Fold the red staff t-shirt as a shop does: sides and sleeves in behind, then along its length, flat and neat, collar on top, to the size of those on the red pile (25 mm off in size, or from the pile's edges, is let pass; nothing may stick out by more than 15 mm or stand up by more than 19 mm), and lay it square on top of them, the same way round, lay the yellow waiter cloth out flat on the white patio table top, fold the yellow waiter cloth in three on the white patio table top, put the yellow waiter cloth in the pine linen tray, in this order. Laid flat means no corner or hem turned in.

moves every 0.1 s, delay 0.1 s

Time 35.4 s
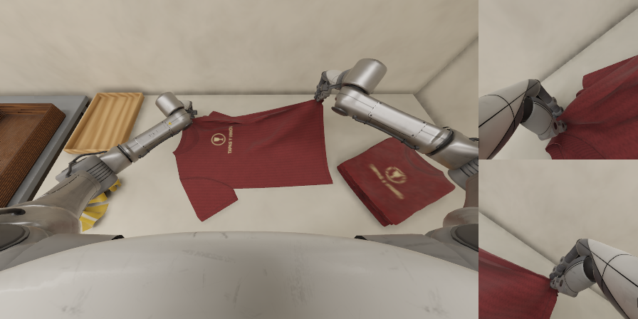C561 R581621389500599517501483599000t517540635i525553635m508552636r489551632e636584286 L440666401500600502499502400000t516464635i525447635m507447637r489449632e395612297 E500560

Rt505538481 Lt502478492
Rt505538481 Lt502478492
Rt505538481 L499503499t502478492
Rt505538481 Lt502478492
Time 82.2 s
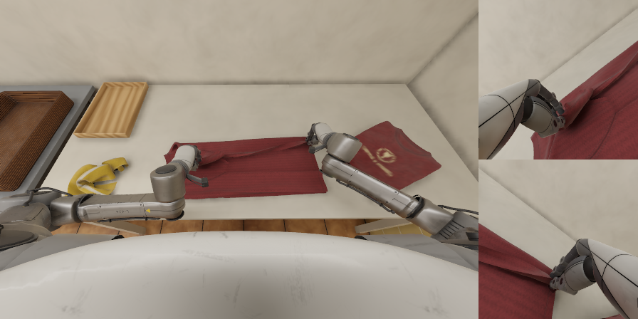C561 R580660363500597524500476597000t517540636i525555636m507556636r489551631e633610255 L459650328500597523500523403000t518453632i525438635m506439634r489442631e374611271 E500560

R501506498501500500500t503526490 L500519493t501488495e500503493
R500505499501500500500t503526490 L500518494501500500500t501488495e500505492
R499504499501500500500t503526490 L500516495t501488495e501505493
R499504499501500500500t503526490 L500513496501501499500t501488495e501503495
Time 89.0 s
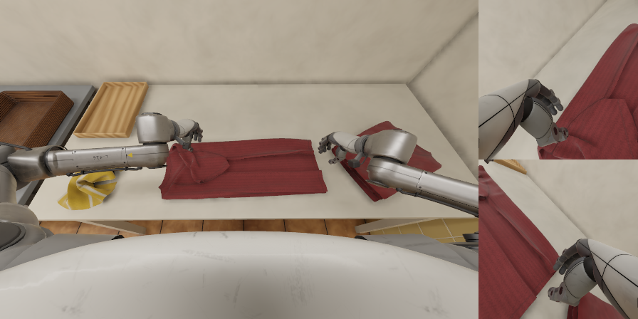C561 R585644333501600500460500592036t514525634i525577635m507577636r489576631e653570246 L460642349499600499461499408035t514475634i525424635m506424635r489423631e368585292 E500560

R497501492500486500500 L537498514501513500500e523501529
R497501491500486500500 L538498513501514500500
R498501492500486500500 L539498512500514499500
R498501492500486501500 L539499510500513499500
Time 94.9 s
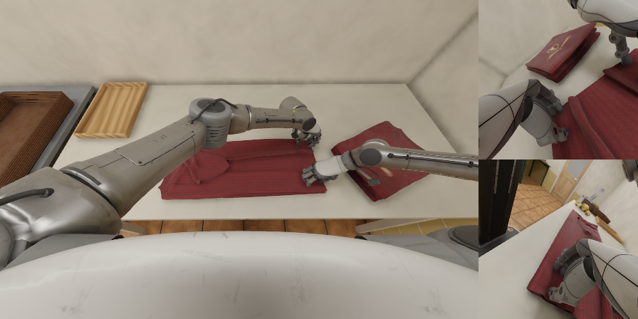C561 R578666315498600500400498497034t514525634i525575635m506576635r489576631e650563267 L577666362501600500400501497034t514475634i525424635m507425635r489424631e481584321 E500560

Rt501505500i500494500r500495500 Li500505500m500505500r500505500
Rt501505500i500494500m500495500r500495500 Lt501495500i500505500m500505500r500505500
Rt501505500i500494500m500494500 Lt501495500i500505500m500505500r500505500
Rt501505500i500494500m500494500r500495500 Lt501494500i500505500m500505500r500505500
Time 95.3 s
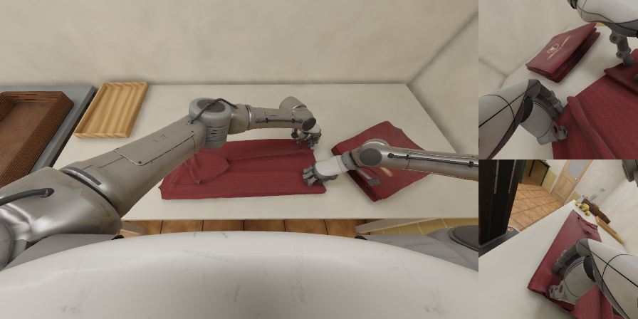C561 R578666315498600500400498497024t515530634i525569636m507571636r489570631e650563267 L577666363501600500400501497024t515471635i525430635m507431635r489431631e481583321 E500560

Rt501505500i500493500m500494500r500495500 Lt501494500i500505500m500505500r500505500
Rt501506500i500493500m500494500 Lt501494500i500505500m500505500r500505500
Rt501506499i500492499m500494499r500495500 Lt501493500i500506500m500505500r500505500
Rt501507500i499491499m500494500r500495500 Lt501493500i500506500m500506500r500505500
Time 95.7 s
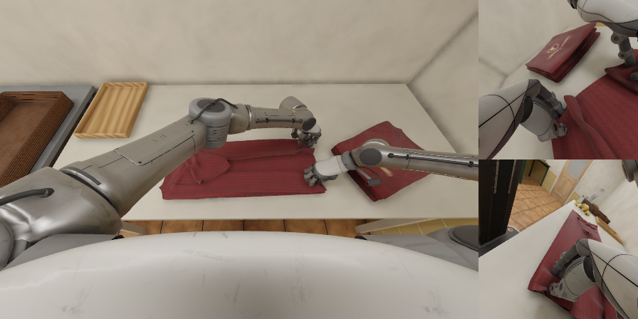C561 R578666315498600500400498497014t516533635i525563637m507564636r489565631e650563267 L577666363501600500400501497014t516467635i525436636m507437636r489437631e481583321 E500560

Rt501507500i499491499m500494500r500495500 Lt501494499i500507499m500506499r500505500
Ri499492499m500494500r500495500 Lt501497498i500508499m500506499r500505500
Rt501509499i500492498m500493499r500495500 Lt500498499i499507500m500506500r500505500
Rt501504499m500493499r500495500 Li499507499r500505500
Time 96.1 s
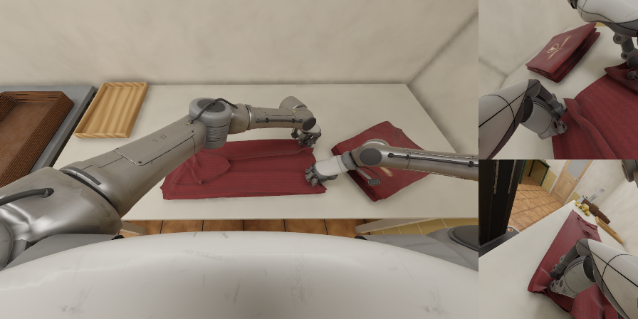C561 R578666315498600500400498497004t516536636i525556636m507558636r489558631e650563267 L577666363501600500400501497007t516465635i526441636m507443635r489443632e481583321 E500560

Rt501509498i499495499m499497499r500494500 Li499507499m499506500r500505500
Rt502517495i497492497m499495497 L498501498t501489498i499507498m499503499
Rt503525492i496488495m499493496 Lt502481495i497510496m499505497
Rt503528490i496486494m499492496 Lt503474491i496513495m500507496
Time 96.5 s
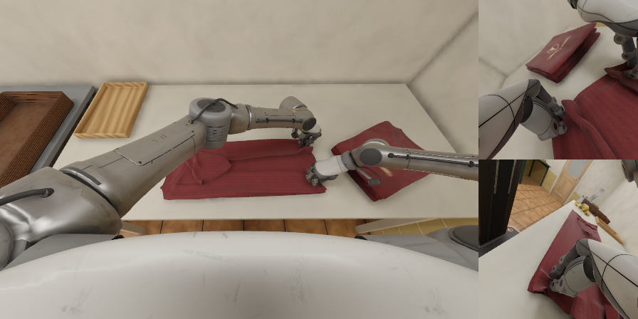C561 R578666315498600500400498497001t516538636i526554636m507556636r489552632e650563267 L577666363501600500400501497003t516465635i525446636m506446636r489448632e481583321 E500560

R499501499t503527490 Lt503475491
Rt503526490 Lt503476491
Rt503526490 L499502498t503476491
Rt503526490 Lt503476491
Rt503526490 Lt503476491
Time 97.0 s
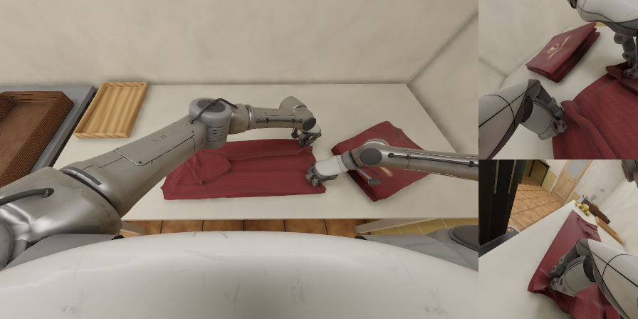C561 R578666315498600500400498497000t516539636i526554636m506556636r489552632e650563267 L577666363501600500400501497001t516464635i523446636m508446636r489449632e481583321 E500560

Rt503526490 L499501498t503476491
Rt503526490 Lt503476491
Rt503526490 Lt503476491
Rt503526490 Lt503476492
R499502499t503526490 L498502498t503476492
Rt503526490 Lt503476491
Rt503526490 L499501498t503476491
Rt503526490 Lt503476491i498513494
Rt503526490 Lt503476491
Rt503526490 Lt503476491
Rt503526490 Lt503476491
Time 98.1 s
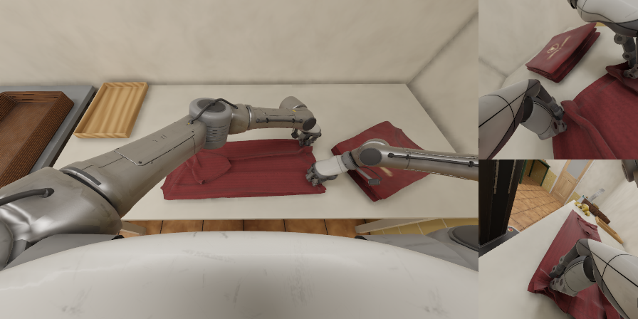C561 R578666315498600500400498497000t516539636i526554636m506556636r489552632e650563267 L577666363501600501400501497001t516463635i522446636m508446636r489449632e481583321 E500560

Rt503526490 Lt503476492
Rt503526490 Lt503476492
Rt503526490 Lt503476492
Rt503526490 Lt503476491
Rt503526490e499496506 Lt503476491
Rt503526490e497489514 Lt503476491
R499501499499500500500t503526490e496484518 Lt503476491
Rt503526490e495484519 Lt503476491
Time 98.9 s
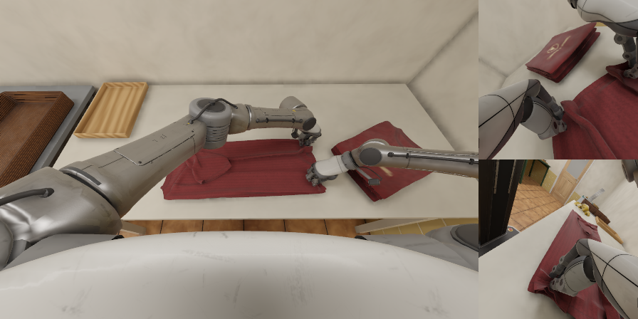C561 R578666315498600500400498497000t516539636i526554636m506556636r489552632e649558272 L577666363501600501400501497001t516463635i522445636m508446636r489449632e481583321 E500560

Rt503526490e494485519 Lt503476491
Rt503526490e493484520 Lt503476491
Rt503526490e492485521 Lt503476491
Rt503526490e491486521 Lt503476491
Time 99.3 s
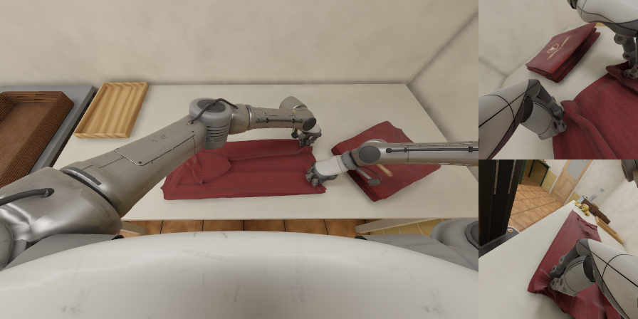C561 R578666315498600500400498497000t516539636i526554636m506556636r489552632e646551280 L577666363501600500400501497001t516463635i522445636m508446636r489449632e481584321 E500560

Rt503526490e491487521 Lt503476491
Rt503526490e490488520 Lt503476492e505501497
R499500498t503526490 L498500498t503476492
R499499499t503526490 L498499498t503476491
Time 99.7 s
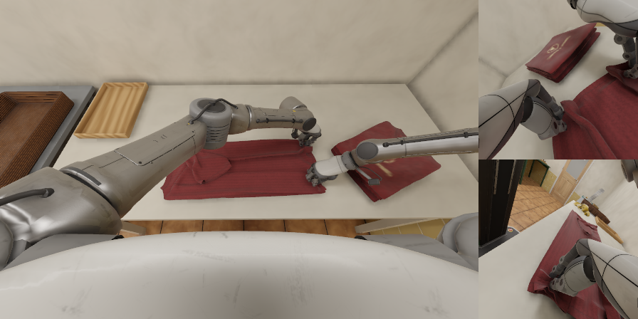C561 R578665315498600500400498497000t516539636i526554636m506556636r489552632e643545286 L577666362501600500400501497001t516463635i522446636m508446636r489449632e481583321 E500560

R499496499t503526490 L498496498t503476492
R498493498t503526490 L497492498t503476492
R496489498t503525490 L496488498t503476492m498508496
R495486499t503525490e499489501 L495485498499501499500t503476492
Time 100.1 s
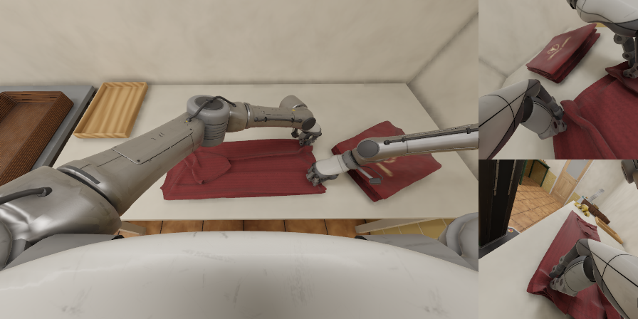C561 R577663315498600500400498497000t517539635i526554636m506556636r489552632e643543285 L576663362501600500400501497001t516463635i522445636m508445636r489449632e478581323 E500560

R494483499t503525491 L494483497t503476492
R493481499500500499500t503525491 L492481498t503476491
R491479498t503525491 L491478498500500499500t503476491
R490479499500500499500t503525491 L490478498t503476491
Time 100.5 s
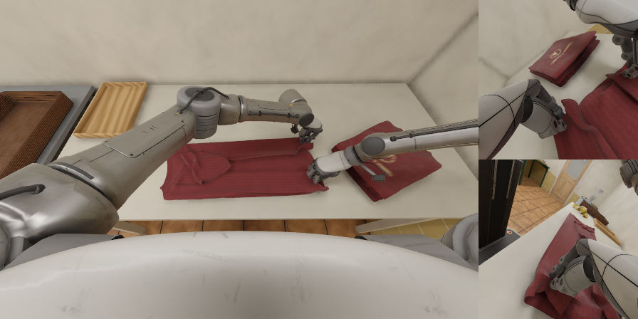C561 R575656315499600500400499497000t517539635i526554636m506556636r489552631e643536285 L574656362502600500400502498001t516463635i522445636m506445636r489449632e472577327 E500560

R488479499500501498500t503525491 L488479498500500499500t503476491
R487479498t503525491 L487479499500500498500t503477491
R487479498500500499500t503525491e496486503 L487479499t503477491
R487480498t503525491e498491500 L488479498t503477491
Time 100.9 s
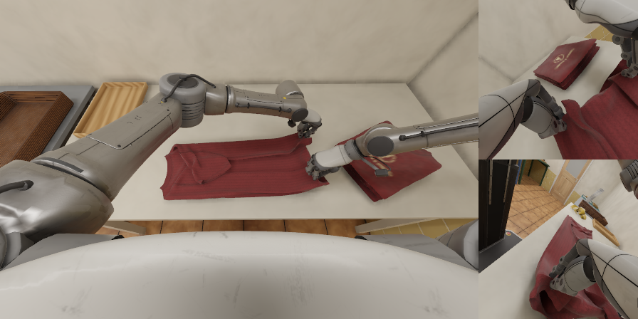C561 R571647315500600500400500498000t517539635i526554636m506556636r489552631e642529285 L569647362504600500400504497001t516463635i522445636m506445636r489449632e463572331 E500560

R486480498500500499500t503525491 L488479498t503476492
R486481497t503525491 L487480498500500499500t503476492
R486480498500500499500t503525491 L486479498t503476492e485487506
R485481498t503525491 L485480499t503476491e486487505
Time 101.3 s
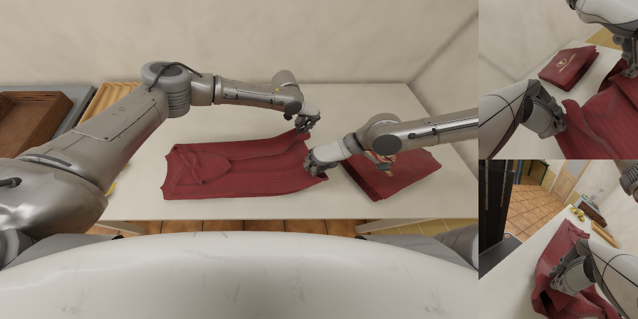C561 R566638315502600500400502498000t517539636i526554636m506556636r489552631e641525284 L564638362505600501400505497001t516463635i522445636m506445636r489449632e455567334 E500560

R485481498t503525491 L486480499499500499500t503476491e486489504
R486481498t503525491 L487481498t503476491
R488483498500500499500t503525491 L488482498t503477491
R486485497t503525491e487482513 L489484498t503477491
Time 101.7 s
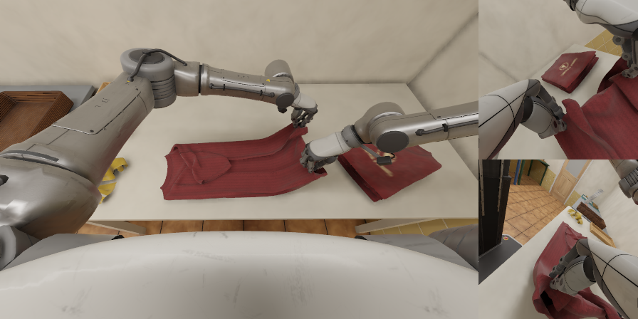C561 R561630315503600500400503498000t517539636i526554636m506557636r489552631e641521283 L559630362506600500400506497001t516462635i522445636m506445636r489449632e448562336 E500560

R486486497499499500500t503525491e468457529 L490485498500500499500t503477491
R488485499t503525491e452441536 L489485499t503476492
R491484502t503525491e456451526 L487485499t503476492
R491486501t503525491e472472514 L489486498t503476492
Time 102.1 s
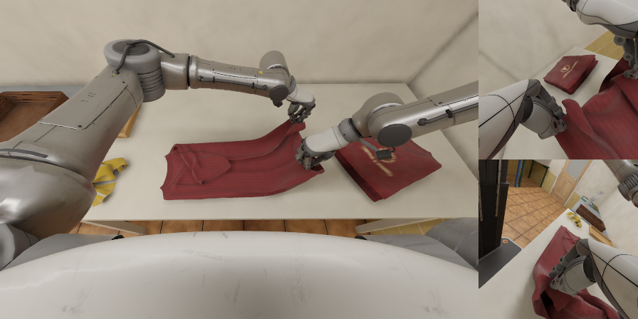C561 R556624315502600499400502497000t517539636i526554636m506557636r489552631e625501294 L555624362507600500400507497001t516463635i522445636m506445636r489449632e442558337 E500560

R492490497t503525491e486487507 L493489497t503476491
R496493497499500499500t503525491 L497492498t503476491
R497496498t503525491 L498495499t503476491
R497498499t503525491 Lt503477491
